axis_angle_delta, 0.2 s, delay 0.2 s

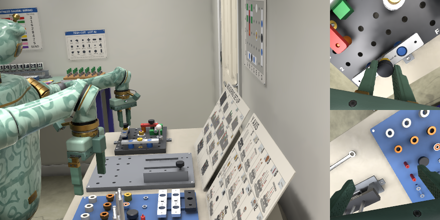R 447 -238 167, 0 0 -100, 17 99 0, 110. L 342 550 61, 0 0 -100, -70 -71 0, 26. Base. Camera 785 -1148 599, -15 95 -27, 99 14 -6

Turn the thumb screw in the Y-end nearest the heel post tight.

right position: 0.0 0.0 0.0
left position: 0.0 0.0 0.1; gripper: 3.9
base: 0.0 0.0 0.0
